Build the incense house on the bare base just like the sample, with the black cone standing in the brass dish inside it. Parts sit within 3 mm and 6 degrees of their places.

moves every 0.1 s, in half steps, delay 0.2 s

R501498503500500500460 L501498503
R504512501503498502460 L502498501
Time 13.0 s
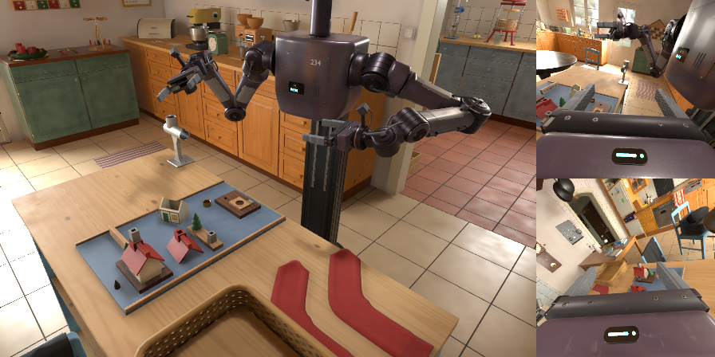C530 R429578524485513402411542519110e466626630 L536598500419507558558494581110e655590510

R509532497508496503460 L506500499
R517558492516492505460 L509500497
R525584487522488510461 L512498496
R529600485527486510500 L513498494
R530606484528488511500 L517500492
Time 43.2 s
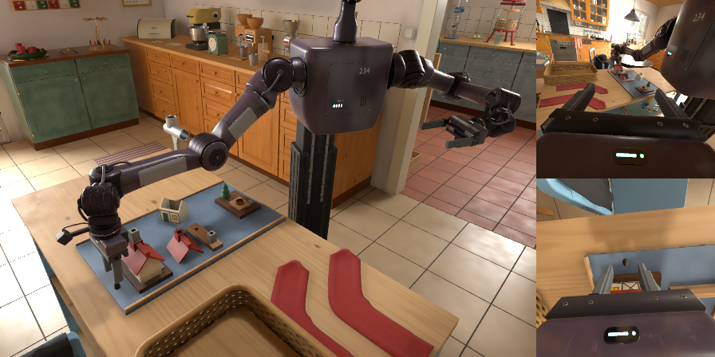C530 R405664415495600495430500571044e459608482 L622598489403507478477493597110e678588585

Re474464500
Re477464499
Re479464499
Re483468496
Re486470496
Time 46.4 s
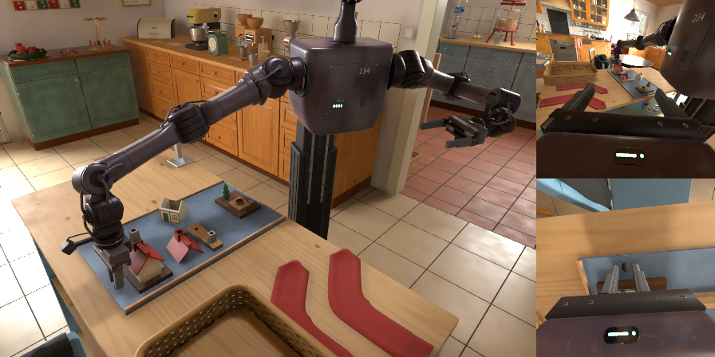C530 R405671415495600495430500572023e448586479 L621598489403507478477493597110e678588585

R501498503500500500497
hold
hold
hold
R501478503
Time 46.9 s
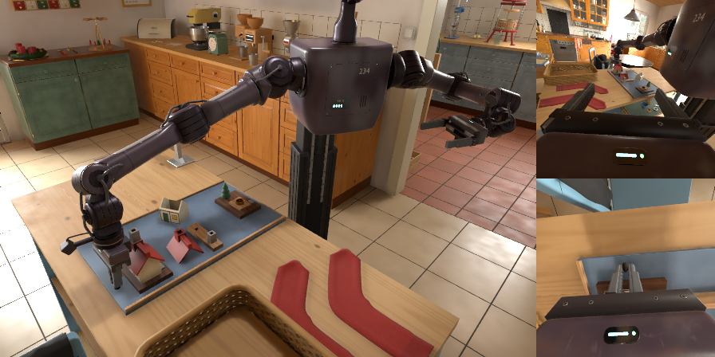C530 R405671415495600495430500572009e448586479 L621598489403507478477493597110e678588585

R499458502
R500442500498500503500
R498432499494500506500
R496430499491498511500
R498430499486498515500e457442563
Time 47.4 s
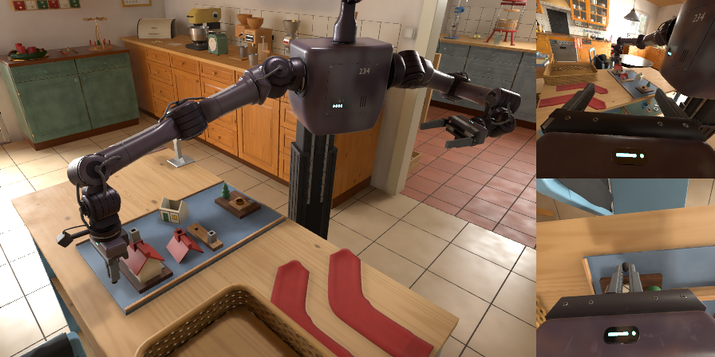C530 R405664415494600494430500572009e446584481 L621598489403507478477493597110e678588585

R502430497482498517500e458406565
R518438498482492517500e471374555
R538448501483486515500
R542454508481486514500
R555464512480482516500
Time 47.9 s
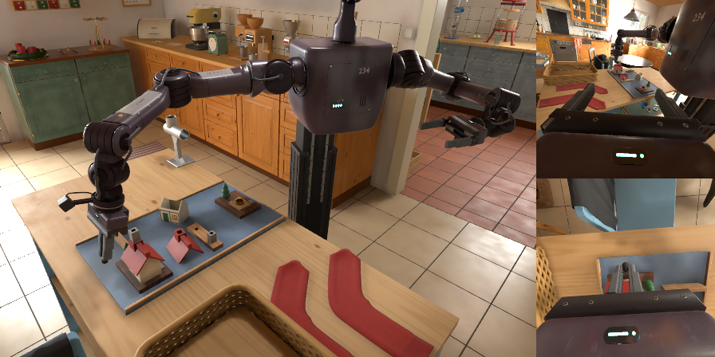C530 R405646413480596481428499569009e436562497 L621598489403507478477493597110e678588585

R579476513477476516500
R598488518480470513500
R606494521482468510500
R607500522486470507500
R606506524490470505500
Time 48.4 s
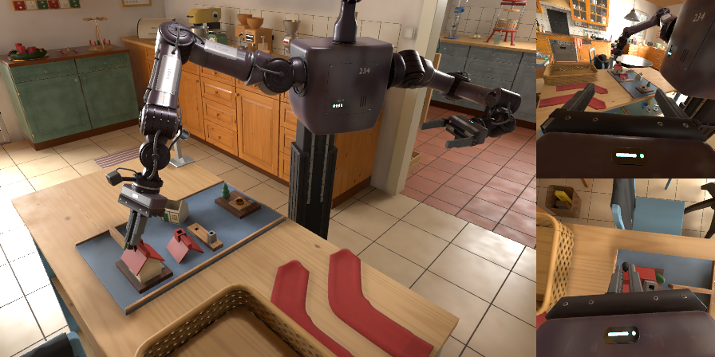C530 R423638416473587459416499554009e438538509 L622598489403507478477493597110e678588585

R606508524492470502500
R605510525493470500500
R604510527494470501500
R601510528494472501500
R587510523496476499500
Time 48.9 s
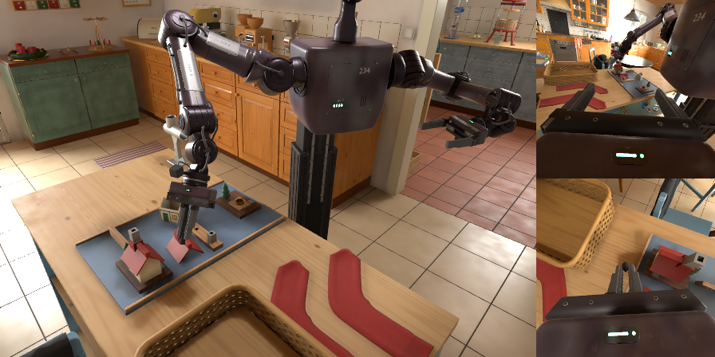C530 R453639422483581444404500528009e439533513 L622598489403507478477493597110e678588585

R564506515497482501500
R538504511497490501500
R516500505498496499500
hold
hold
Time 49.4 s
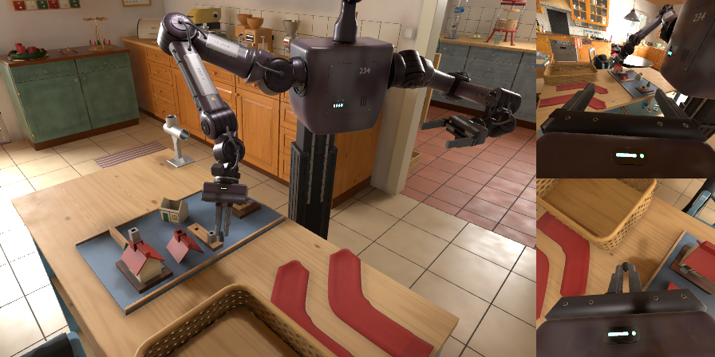C530 R473642427494579439400499509009e439535511 L622598489403507478477493597110e678588585

hold
hold
hold
R497500501
hold
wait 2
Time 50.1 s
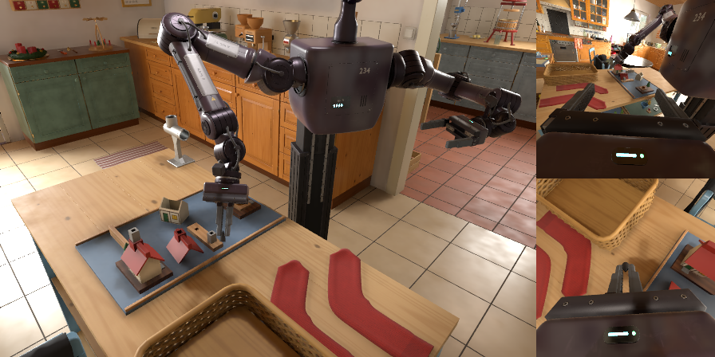C530 R473642427494579439400499509009e439534511 L622598489403507478477493597110e678588585

B500501498
B500505490
B500511479
R502498504 B500517467
B501522457
B501527448
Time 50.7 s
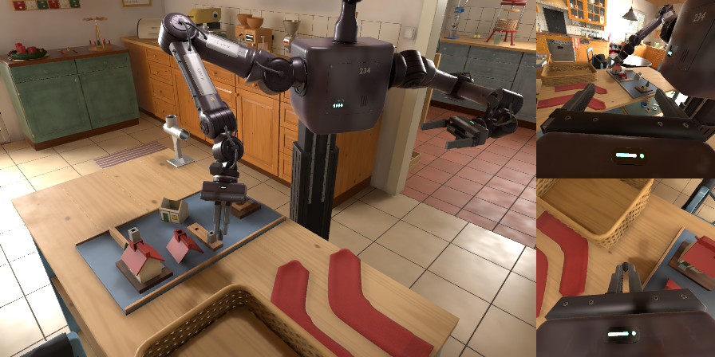C530 R471642430493579439401500512009e440534516 L621598487402508481480493598110e681588582

B501531441
B502534434
B502537428
B502539425
B503539423
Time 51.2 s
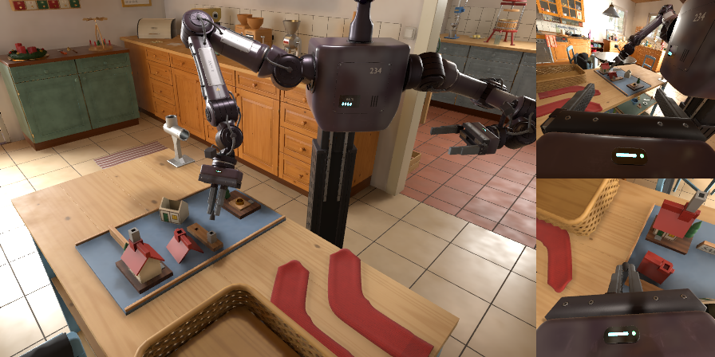C530 R463642453480579442405500532009e450535543 L622598478400507501501494600110e700588558

B503539423
B502539424
B502538427
B502535432
B502531439
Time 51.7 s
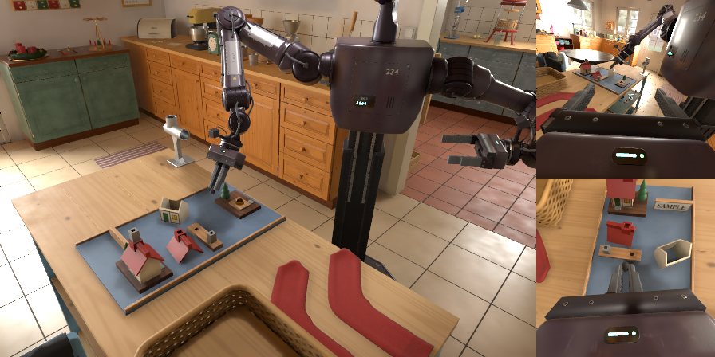C530 R460642487464579450418500558009e473535577 L620598465405507530530493595110e717588519

B501527446
B501523455
B501518465
B500513476
B500507486
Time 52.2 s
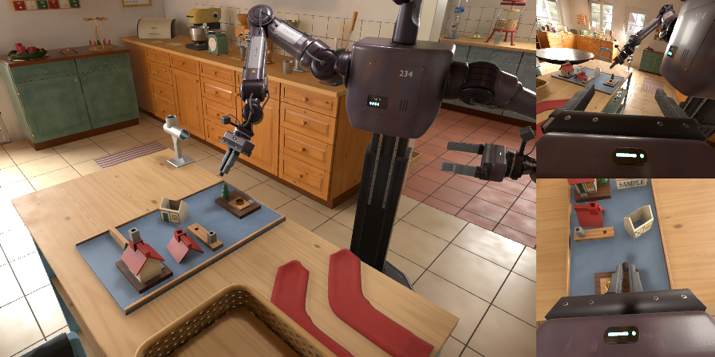C530 R465642513454579459434499575009e497535598 L615598456414507551550493586110e722588487

hold
hold
hold
hold
hold
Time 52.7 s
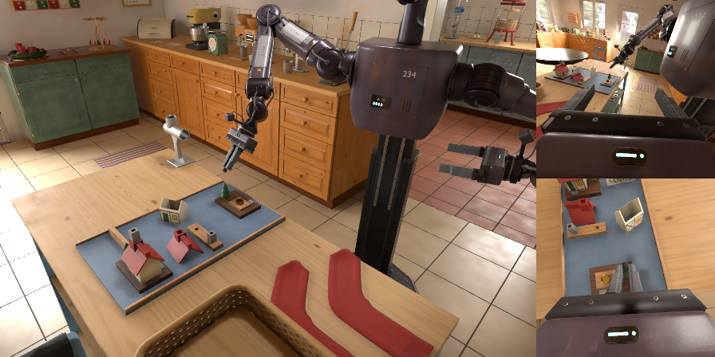C530 R466642519452579462437499578009e503534602 L614598454417507555554493584110e722588480

hold
R504492498502500497500
R509488494505498492500
R516502486513496484500
R523524479520496477500
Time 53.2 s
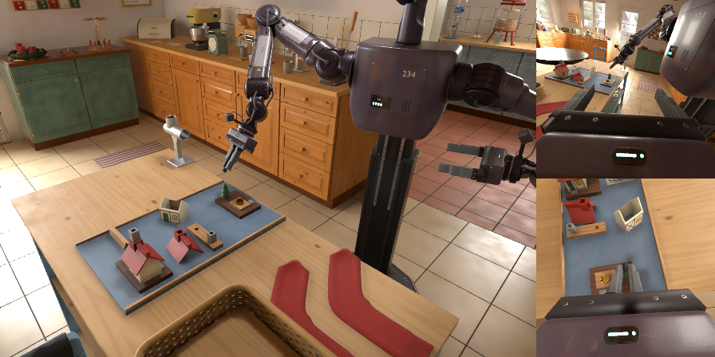C530 R467641518453580462437500578009e503534602 L614598454417507555554493584110e722588480

R526544474526496471500
R529556474528494471500
R531558475527494470500
R530558479526496471500
R528554482525496476500e484644433
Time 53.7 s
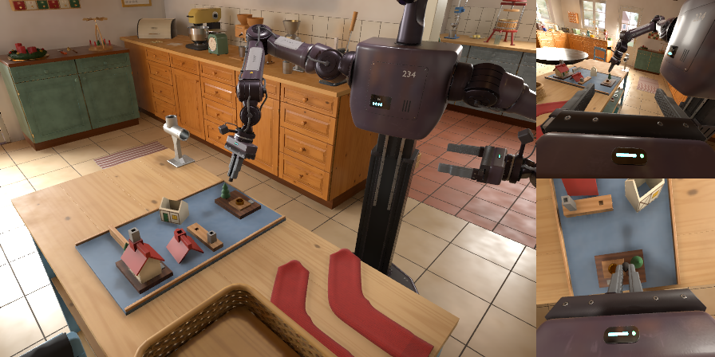C530 R472649512473594477434499575009e493554596 L614598454417507555554493584110e722588480

R524540485519496481500e491590437
R515524488512498489500e492538454
R507510497
hold
hold
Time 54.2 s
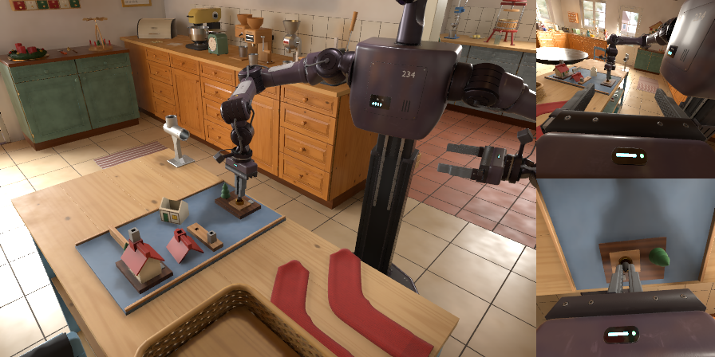C530 R479662507494600495431500572009e488583582 L613598454417507555554493584110e722588480

hold
R501500503500498500500
R499504502501498498500
R498508503e497496493
R501510503
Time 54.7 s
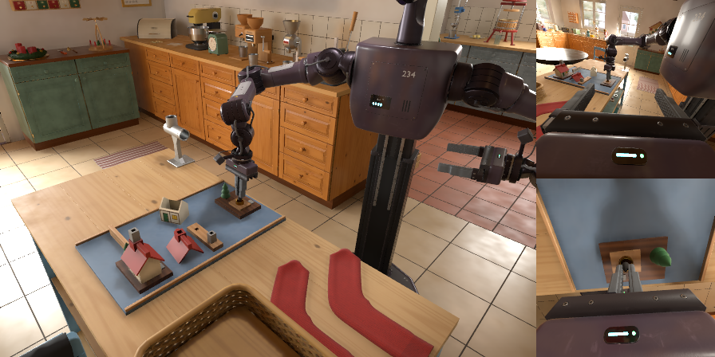C530 R479662507494600495431499572009e488583582 L614598454417507555554493584110e722588480

R501508503
R501510503
R499510502e498496496
R502508501e498496496
R502504501e498496496
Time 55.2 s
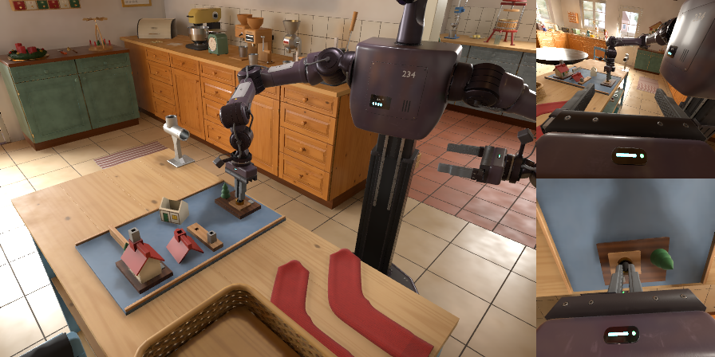C530 R478665507495600496430499572009e488583581 L614598454417507555554493584110e722588480

R502504501
R501502503
hold
hold
R502500501500500500513
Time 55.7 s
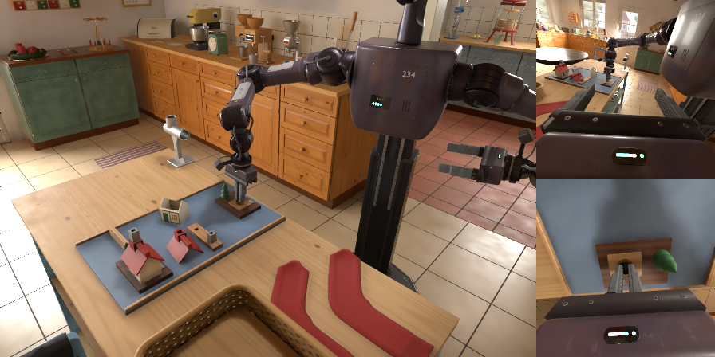C530 R479667507495600496431499572009e487581581 L614598454417507555554493584110e722588480

hold
hold
hold
hold
hold
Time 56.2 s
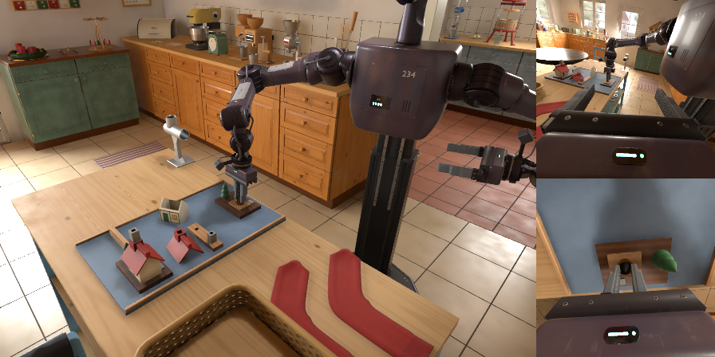C530 R479667507495600496431499572022e487582581 L614598454417507555554493584110e722588480

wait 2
R493482493498500503540
R483464482494502506540
R462452466488514511540
R441450455485528516540
R424462455484540521540
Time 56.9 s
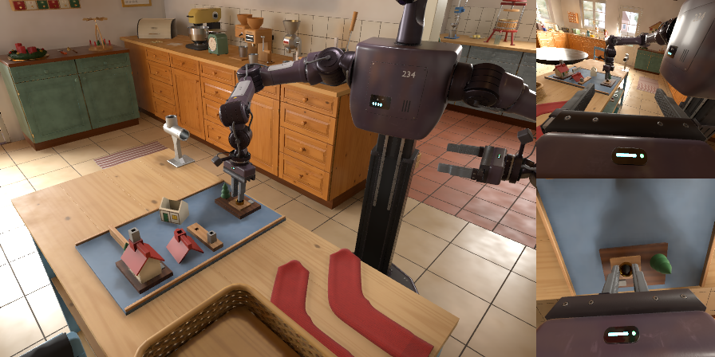C530 R476662504492599493432500573028e487581581 L613598454417507555554493584110e722588480

R414480463486550522531
R410492470490556522500
R410498477492558523500
R412506486494558524500
R413508494496558524500
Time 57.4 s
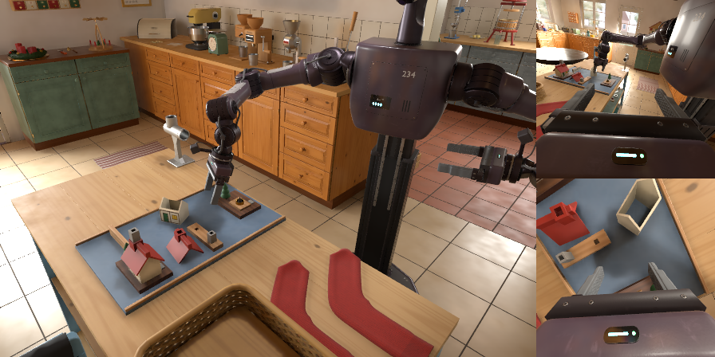C530 R453655493468594490470500595080e486584574 L613598454417507555554493584110e722588480

R416510498499556523500
R421510501503552521500
R440508501504540517500
R461502501502528511500
R482500502500514507500
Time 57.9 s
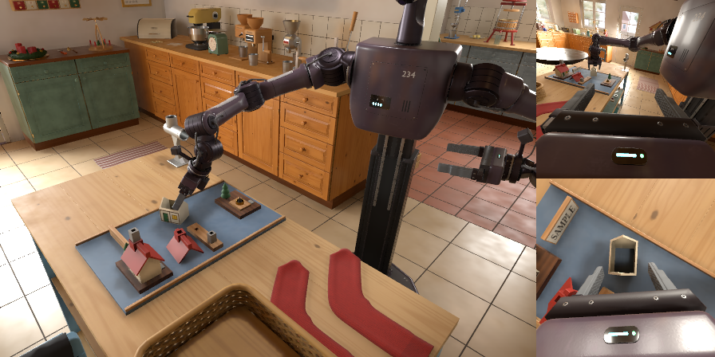C530 R430658491450586511521500598080e486590557 L613598454417507555554493584110e722588480

hold
hold
hold
R498512503500500500490
R493526503
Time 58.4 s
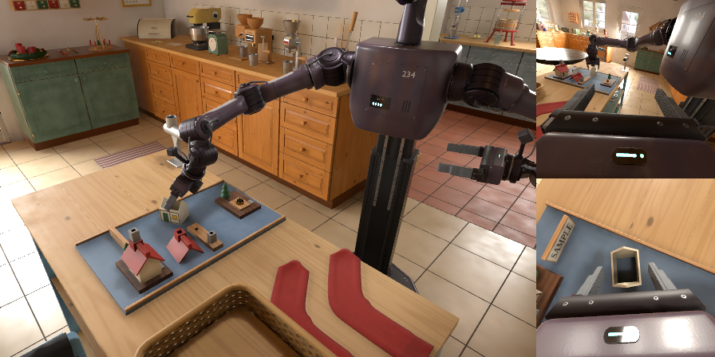C530 R426658491448584516530500595080e487591551 L614598454417507555554494584110e722588480

R493536503
R492538505500500500500
R495532504
R499522502
hold
